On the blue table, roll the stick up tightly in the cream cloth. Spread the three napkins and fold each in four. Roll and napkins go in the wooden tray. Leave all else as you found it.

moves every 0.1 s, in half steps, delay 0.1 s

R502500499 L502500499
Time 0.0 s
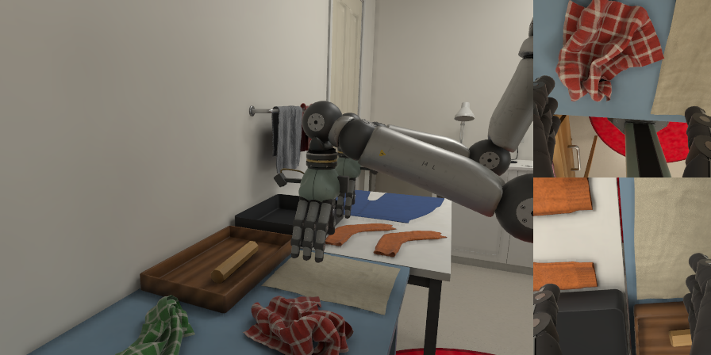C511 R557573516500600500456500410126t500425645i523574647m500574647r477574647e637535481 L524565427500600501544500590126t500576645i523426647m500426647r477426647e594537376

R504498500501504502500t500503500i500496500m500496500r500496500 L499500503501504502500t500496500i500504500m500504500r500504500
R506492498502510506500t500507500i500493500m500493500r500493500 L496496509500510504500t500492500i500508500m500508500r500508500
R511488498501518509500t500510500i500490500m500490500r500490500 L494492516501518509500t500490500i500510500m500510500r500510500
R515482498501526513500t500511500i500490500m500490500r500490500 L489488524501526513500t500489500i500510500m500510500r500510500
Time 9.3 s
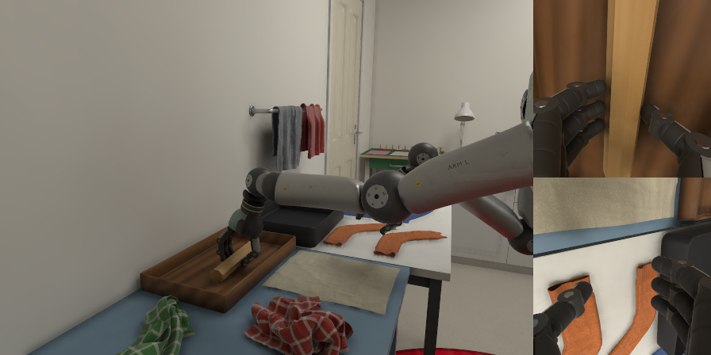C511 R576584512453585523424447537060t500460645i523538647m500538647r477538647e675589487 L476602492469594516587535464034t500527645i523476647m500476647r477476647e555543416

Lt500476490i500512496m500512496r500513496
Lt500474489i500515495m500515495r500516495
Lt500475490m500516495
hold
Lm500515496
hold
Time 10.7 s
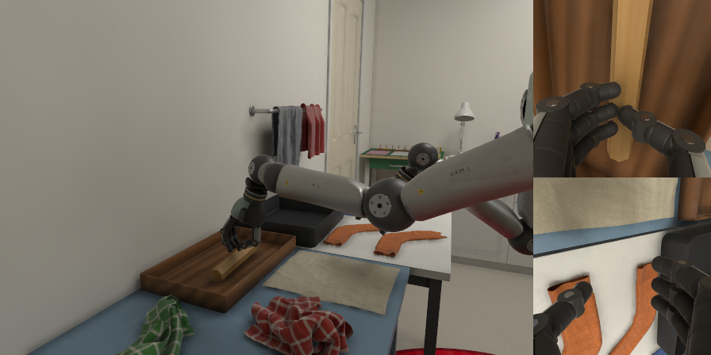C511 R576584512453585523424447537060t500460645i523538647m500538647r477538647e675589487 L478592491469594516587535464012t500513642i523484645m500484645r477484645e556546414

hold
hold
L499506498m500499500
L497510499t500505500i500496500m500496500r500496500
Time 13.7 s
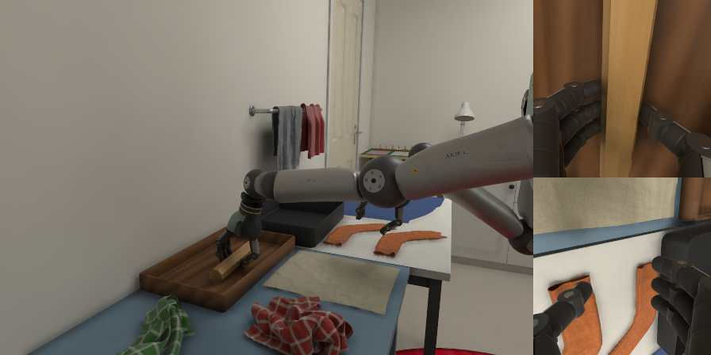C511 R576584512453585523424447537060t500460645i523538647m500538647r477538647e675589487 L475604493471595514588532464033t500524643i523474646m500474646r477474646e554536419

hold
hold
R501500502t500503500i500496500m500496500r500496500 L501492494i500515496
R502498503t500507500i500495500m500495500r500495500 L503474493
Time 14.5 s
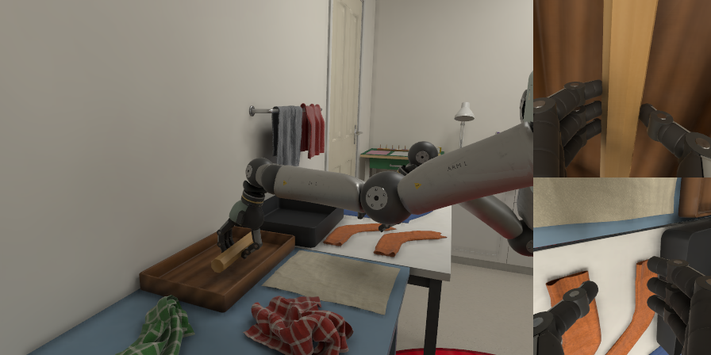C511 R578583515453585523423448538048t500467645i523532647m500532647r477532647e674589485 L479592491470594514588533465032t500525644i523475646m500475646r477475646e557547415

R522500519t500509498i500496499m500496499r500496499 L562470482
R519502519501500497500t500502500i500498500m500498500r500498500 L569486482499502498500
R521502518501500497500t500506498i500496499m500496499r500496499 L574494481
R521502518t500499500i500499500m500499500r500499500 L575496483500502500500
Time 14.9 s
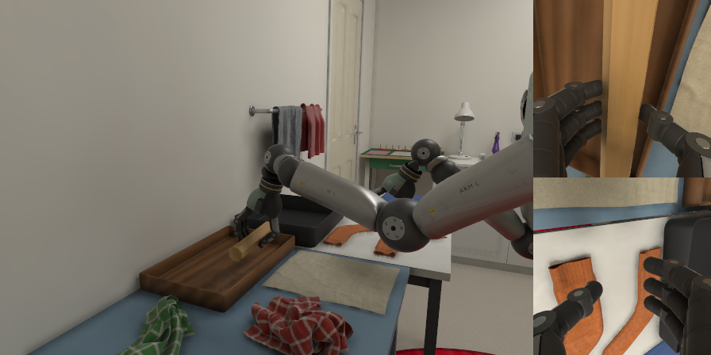C511 R582583519455586522422449538040t500471645i523529646m500529646r477529646e674589481 L493587487471595515587533464032t500525644i523475646m500475646r477475646e565559411

R520502513499500498500 L576500485498502501500
R519502511 L576502485497502499500
R516500511 L574504486499502498500
R515502509 L575508488499502498500
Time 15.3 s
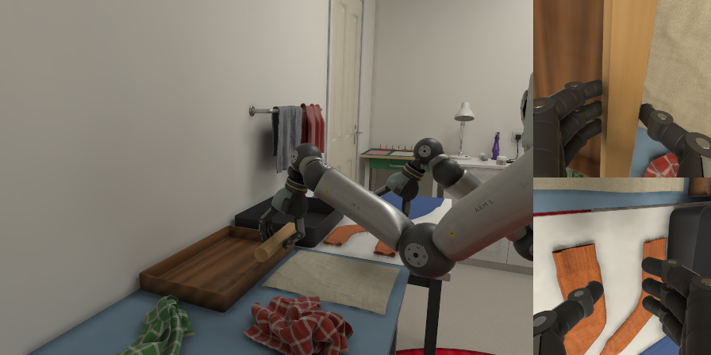C511 R586583523455587521422450538039t500471644i523528646m500528646r477528646e674590478 L509586484470594514587533462032t500525644i523475646m500475646r477475646e575569408

R515502509501500497500 L573510489499502498500
R515500509 L575512488499502498500
R514500507 L572514487499502498500
R514500503 L573516484499504498500
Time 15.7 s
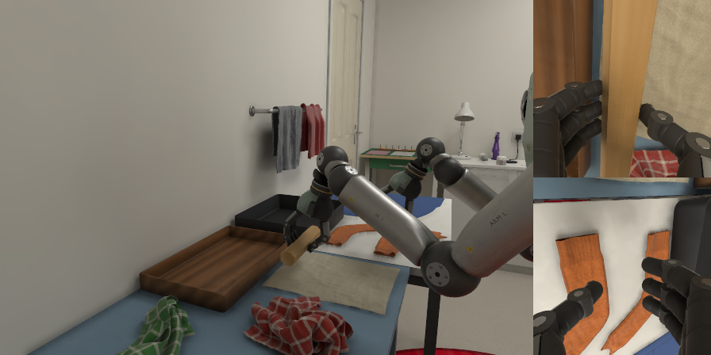C511 R589583525456587521421451538039t500471644i523528646m500528646r477528646e674590477 L525589482471595514586532461032t500525644i523475646m500475646r477475646e584576403

R513500501499500498500 L571520481e527524471
R513502501 L568524480496502498500e521522465
R510502501 L561528480
R509502499499500498500 L554530480499502498500
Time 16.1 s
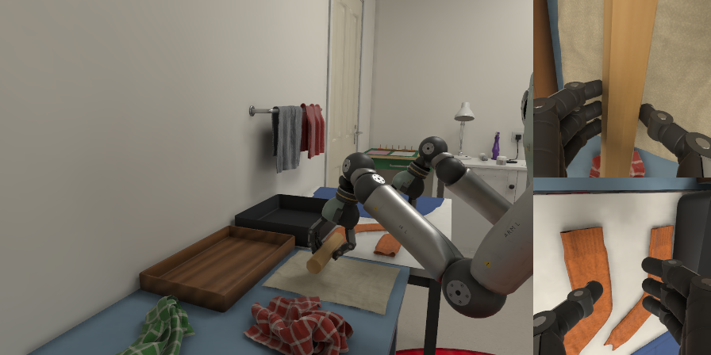C511 R592583526457588521421452538039t500471644i523528646m500528646r477528646e674590476 L540593478472595513586531459032t500525644i523475646m500475646r477475646e590581396

L544528484499502498500
R505500497 L534524486499502498500
L524518489
R503502498 L515510493
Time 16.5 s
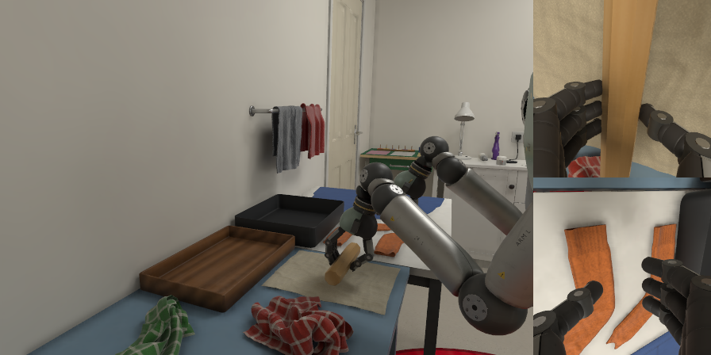C511 R593582526457588520421453539039t500471644i523528646m500528646r477528646e675590476 L549599475473596513585530457032t500525644i523475646m500475646r477475646e593584391

L507504496
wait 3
L501500497
L501502497
L501506497
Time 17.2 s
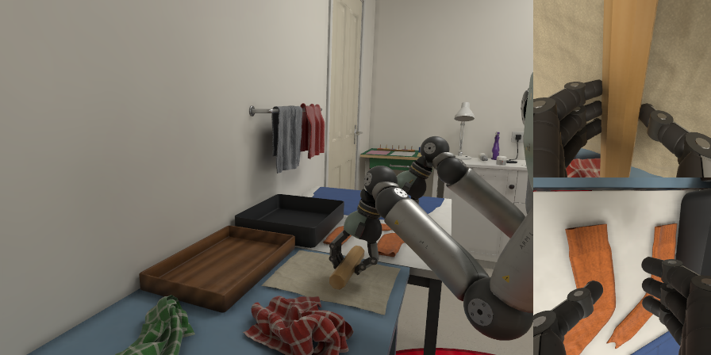C511 R593583526457588520421453539039t500471644i523528646m500528646r477528646e675590476 L550600474474596513585529457032t500525644i523475646m500475646r477475646e594584390

L500510496
L501512494
L501514494
L501516494
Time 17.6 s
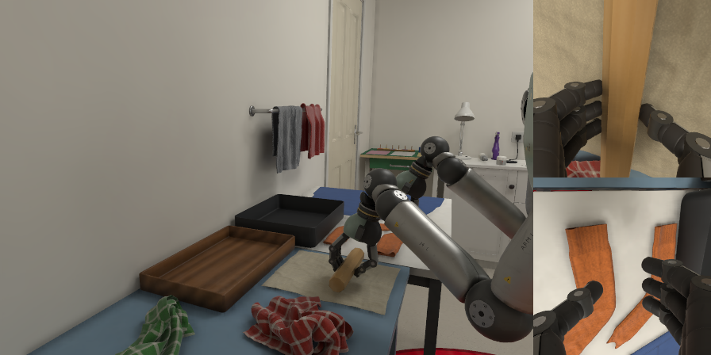C511 R593583526457588520421453539039t500471644i523528646m500528646r477528646e675590476 L550602474474596513585529457032t500525644i523475646m500475646r477475646e594585389

L501514494
L500510496500502500500
L500506496
hold
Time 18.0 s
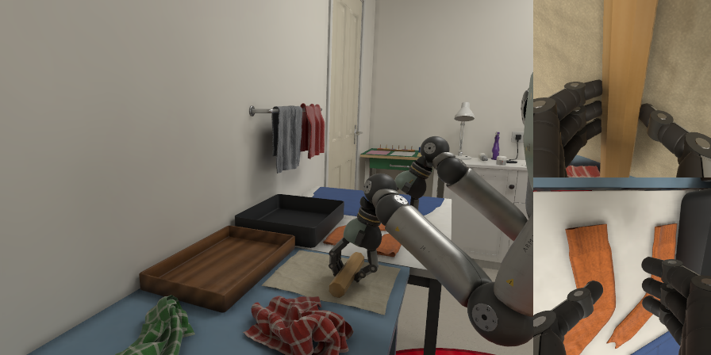C511 R593583526457588520421453539039t500471644i523528646m500528646r477528646e675590476 L550605473474596513585529456032t500525644i523475646m500475646r477475646e594585387

hold
hold
L502498499t500487496i500507498m500507498r500507498
L502496499t500499500i500501500m500501500r500501500
Lt500501500i500499500m500499500r500499500
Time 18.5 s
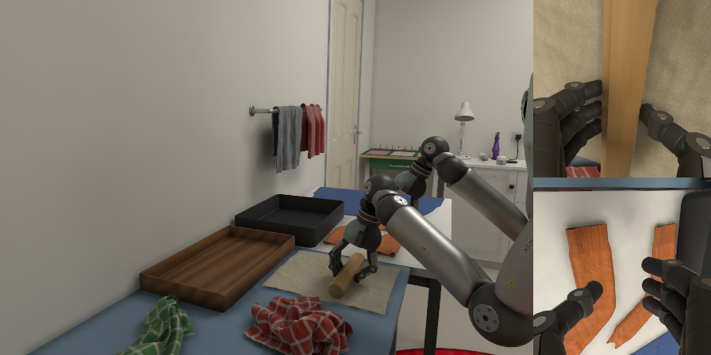C511 R593583526457588520421453539039t500471644i523528646m500528646r477528646e675590476 L550604473474596513585529456034t500526644i523474646m500474646r477474646e594585387

hold
Lt500500499i500499500m500499500r500498500
Lt500501500i500498500m500498500
Lt500505500i500495500m500495500r500495500
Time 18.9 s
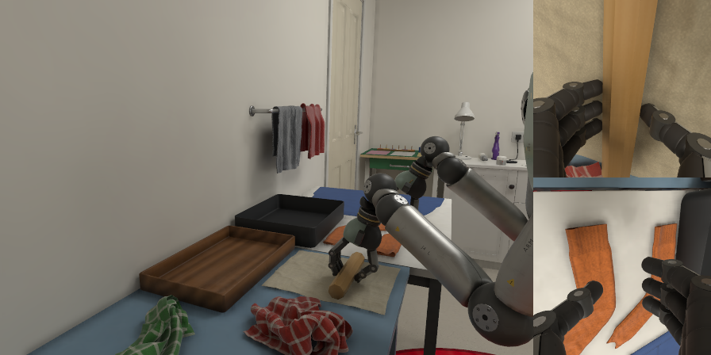C511 R593583526457588520421453539039t500471644i523528646m500528646r477528646e675590476 L550604473474596513585529456036t500527644i523473646m500473646r477473646e594585387

R502498499 L501498497t500509500i500491500m500492500r500493500
R502490499e496490512 L501490497t500508500i500493500e500490504
R501480497e498478511 L502480499t500506501e500476504
R501470497e497466507 L502470499e499466503
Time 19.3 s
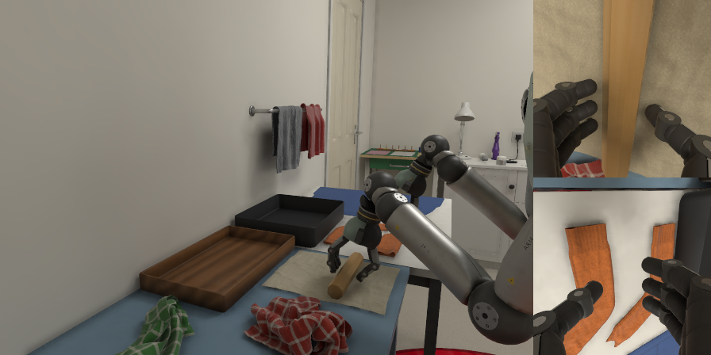C511 R593580526457588520421453539039t500471644i523528646m500528646r477528646e675588477 L550602473474596513585529456051t500534644i523465646m500466646r477466646e594583388

R501462497e494462506 L501462497t500502501e498460504
R502452499e489460512 L501454497e500458507
R502454499e491460513 L501454497e500458507
R501456497e492460510 L502456499e499458506
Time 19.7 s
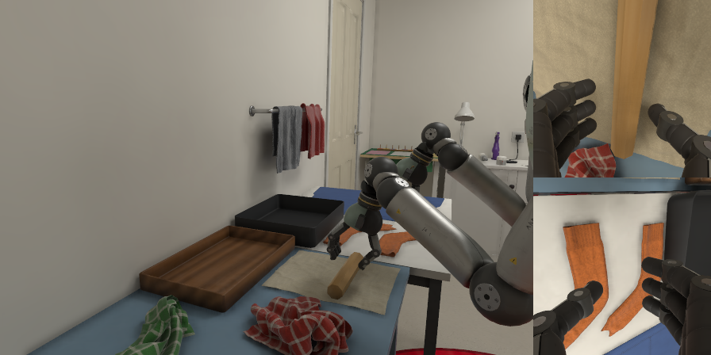C511 R593570526457588520421453539039t500471644i523528646m500528646r477528646e674579478 L550592473474596513585529456053t500536645i523465646m500465646r477466646e594574388

R501462497e496460505 L502462499e498460504
R501462497e496460505 L501462497e500458504
R501462497e494460506 L501462497e500458504
R502462499e495460503 L502464499e499460503
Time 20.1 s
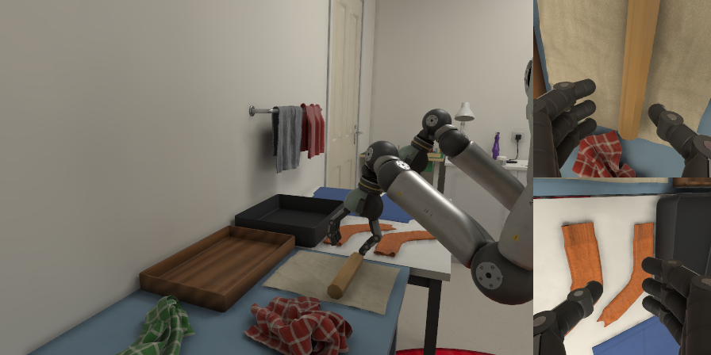C511 R593561526457588520421453539039t500471644i523528646m500528646r477528646e674570478 L550583473474596513585529456053t500536645i523465646m500465646r477466646e594565388

R502460499e495460503 L502462499e498458504
R501464497e497460502 L501462497e499458503
R501462497e496460505 L501462497e499458503
R502460496e494460506 L501462497e499458503
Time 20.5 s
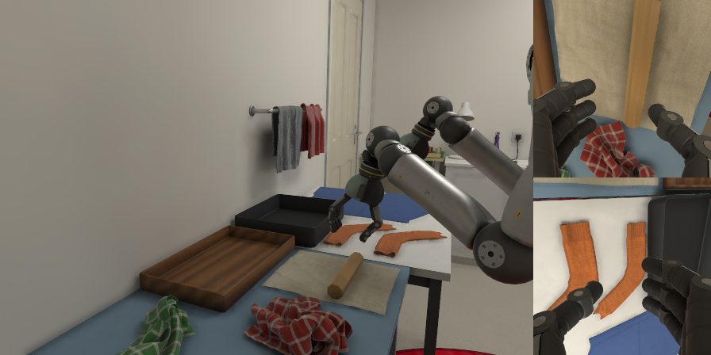C511 R593552526457588520421453539039t500471644i523528646m500528646r477528646e674561478 L550574473474596513585529456053t500536645i523465646m500465646r477466646e594556388

R502460499e494460506 L501462497e500460504
R502462499e496460505 L501460497e500458504
R501464497e498460504 L502464499e499460503
R501462497e494460506 L502462499e498458504
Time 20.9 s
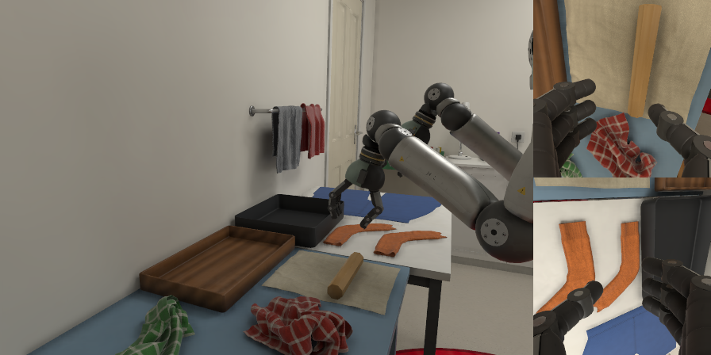C511 R593544526457588520421453539039t500471644i523528646m500528646r477528646e674552478 L550565473474596513585529456053t500536645i523465646m500465646r477466646e594548388

R501460497e494460506 L501460497e498458504
R501462497e496460505 L501462497e499458503
R502466496e498460501 L501466497e501460502
R503472498e501460497 L501472497e500460500
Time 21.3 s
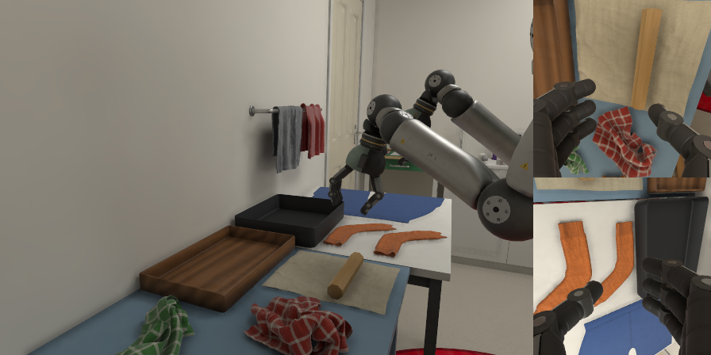C511 R593535526457588520421453539039t500471644i523528646m500528646r477528646e674543478 L550557473474596513585529456053t500536645i523465646m500465646r477466646e594539388

R502482499e501470497 L501482497e499470498
Re498488501
hold
L502500499
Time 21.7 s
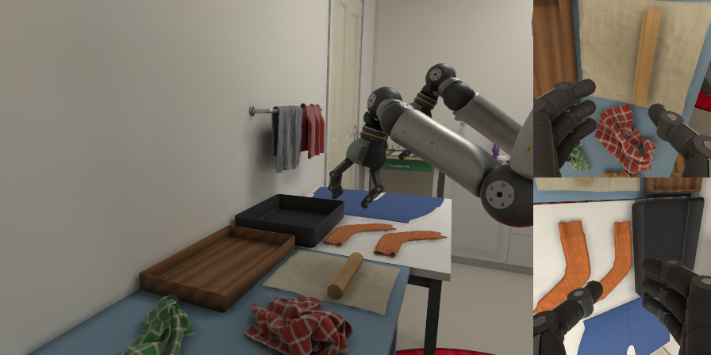C511 R593533526457588520421453539039t500471644i523528646m500528646r477528646e675540477 L550554473474596513585529456053t500536645i523465646m500465646r477466646e594535387

hold
hold
R500518488500500496500t500500501i500499500m500499500r500499500 L501508490499500498500t500498500i500501500m500501500r500501500
R497538481496500490500t500502500 L499520479498500497500t500495500i500505500m500504500r500504500
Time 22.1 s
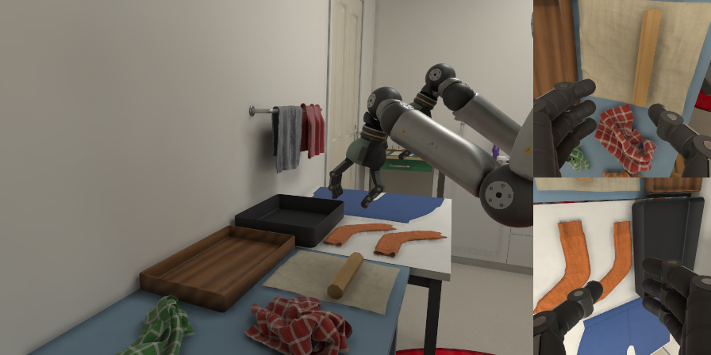C511 R593534525459589520420454539040t500471645i523528646m500528646r477528646e676540477 L550555473474596513585529456053t500536645i523465646m500465646r477466646e595535387

R493558474494502487500t500501500 L499532469498498494500
R488572467493500485500t500503499i500499500m500499500r500499500 L501538464497498492500t500495500m500505500r500504500
R488580463493500485500t500499500 L501544461496500493500t500495500i500504500m500504500r500504500
R489580460493500485500t500499500 L501546461496500493500t500499499i500500501m500501500r500500501
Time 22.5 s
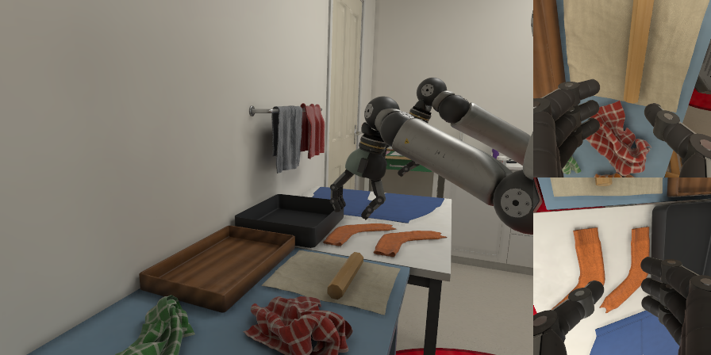C511 R591550519469594516416465541037t500472644i523527646m500527646r477527646e680539477 L550563465479597510587523456044t500531645i523470646m500470646r477470646e599537383

R487578458492500484500 L504548462497500492500t500493499i500503500m500503500r500503500
R486580456490500485500 L506552461496500490500t500499500i500501500m500501500r500501500
R485576458491500487500 L506552461495498492500t500497500
R485576455492500484500 L506552461496498493500t500491498i500506499m500505499r500506499
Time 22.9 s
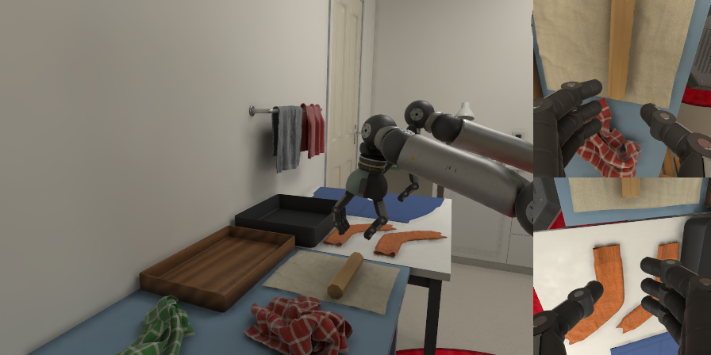C511 R588567510480598510413478543038t500471645i523527646m500527646r477527646e680539478 L551574457486599507588516456039t500528645i523471646m500472646r477472646e604539378

R485576455493500485500 L508554461497500492500t500499500i500501500m500500501r500501500
R485576455492500488500 L510556463496500490500t500502500i500501500m500501500
R484574453494498490500 L512556464495500492500m500499501
R483570451494500490500 L512558464495500492500
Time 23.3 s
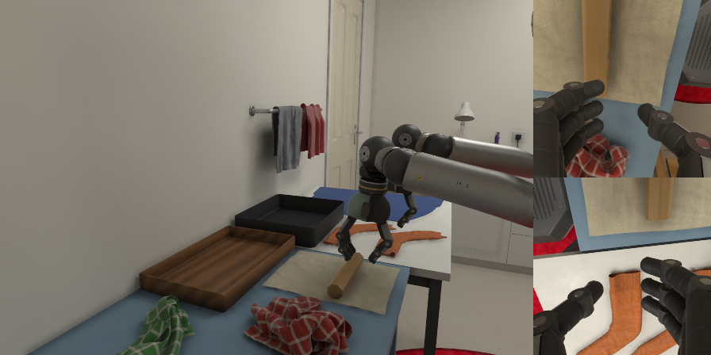C511 R585584500491599505411490544038t500471645i523527646m500527646r477527646e676540477 L553586449492600504589509456036t500527644i523474646m500473646r477473646e609540374

R484566453494500490500 L512556466496500490500
R485558458495500492500 L512550471497500492500t500501501
R489548464497500495500 L513542475497500495500
R493538471497500495500 L510536479498500497500
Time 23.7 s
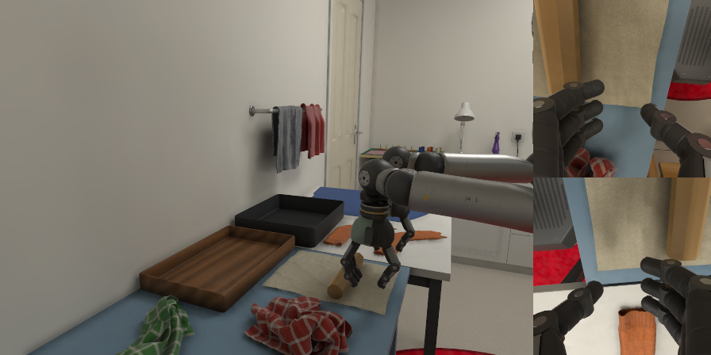C511 R581597491498600501410498544038t500471645i523527646m500527646r477527646e671540475 L555597443498600501590502456038t500529645i523474646m500473647r477473646e612540371

R494526480 L507524486498500497500
R496516486499500498500 L506514491
R498508494 L502508496
hold
